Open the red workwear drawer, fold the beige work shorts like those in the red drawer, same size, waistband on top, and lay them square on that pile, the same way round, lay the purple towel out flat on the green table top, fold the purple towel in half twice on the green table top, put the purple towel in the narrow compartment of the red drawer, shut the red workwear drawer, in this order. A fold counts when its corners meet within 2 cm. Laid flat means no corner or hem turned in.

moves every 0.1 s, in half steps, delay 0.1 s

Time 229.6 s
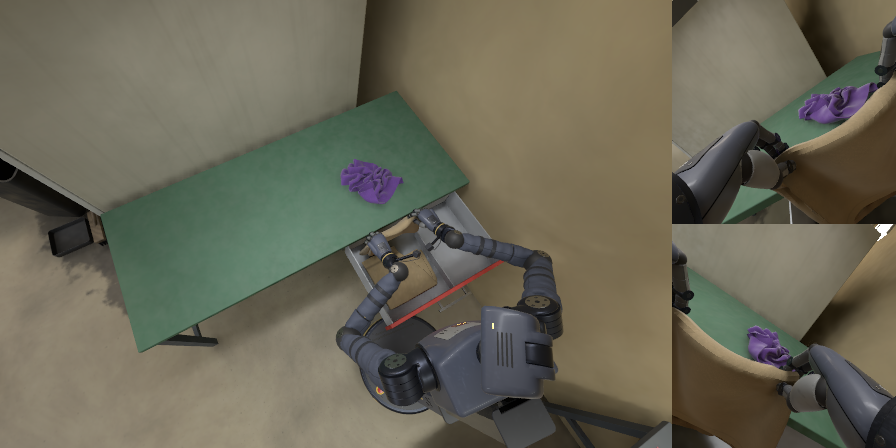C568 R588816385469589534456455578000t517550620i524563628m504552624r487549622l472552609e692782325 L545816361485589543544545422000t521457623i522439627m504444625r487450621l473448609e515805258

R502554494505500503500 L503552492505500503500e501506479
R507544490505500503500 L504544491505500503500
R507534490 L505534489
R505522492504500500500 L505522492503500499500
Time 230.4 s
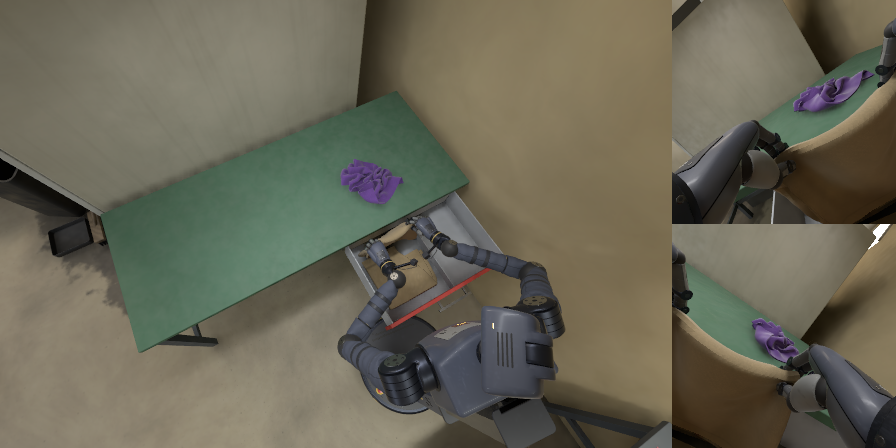C568 R590829383467586538457450575000t517550620i524563628m504552624r487549622l472552609e691789318 L547829359483587547543549424000t521457623i522439627m504444625r487450621l473448609e516807253

hold
hold
hold
R498498499
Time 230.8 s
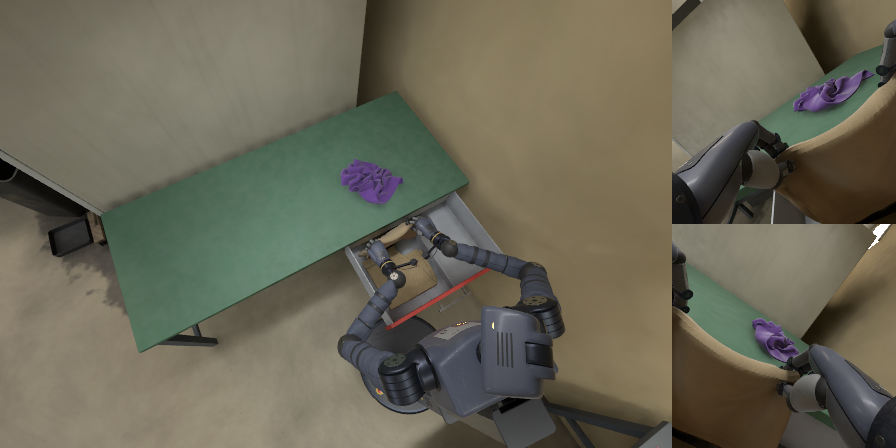C568 R590829383467586538457450575000t517550620i524563628m504552624r487549622l472552609e691789318 L546829359483587547543549424000t521457623i522439627m504444625r487450621l473448609e516807253

hold
hold
R501498498
hold
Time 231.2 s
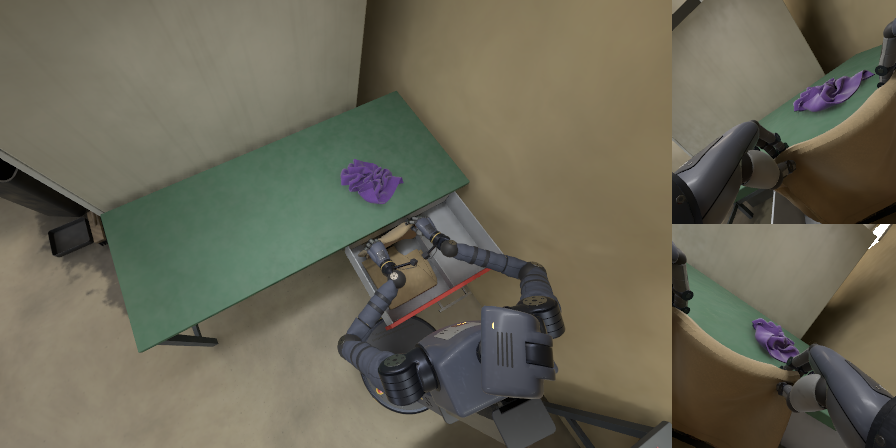C568 R589829383467586538457450575000t517550620i524563628m504552624r487549622l472552609e691789318 L546829359483587547543549424000t521457623i522439627m504444625r487450621l473448609e516807253

hold
L501500498
hold
hold
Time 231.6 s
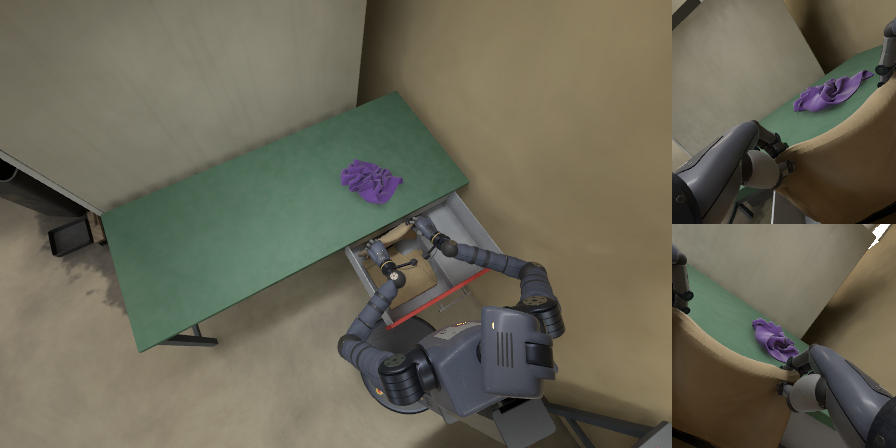C568 R589829383467586538457450575000t517550620i524563628m504552624r487549622l472552609e691789318 L546829359483587546543549424000t521457623i522439627m504444625r487450621l473448609e516807253

hold
hold
hold
hold
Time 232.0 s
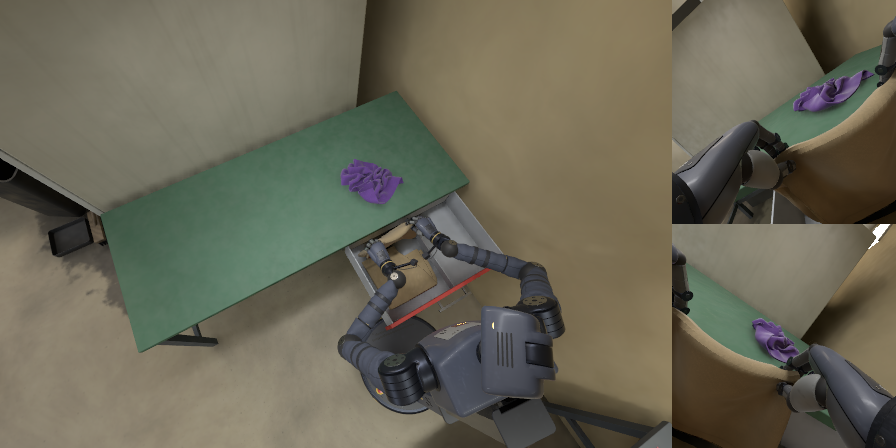C568 R590829383467586538457450575000t517550620i524563628m504552624r487549622l472552609e691789318 L547829359483587547543549424000t521457623i522439627m504444625r487450621l473448609e516807253

R501500498 L499500497502500501500
R502504497 L500504496
R505508492 L504508491
R506512487502500501500 L508512488502500501500
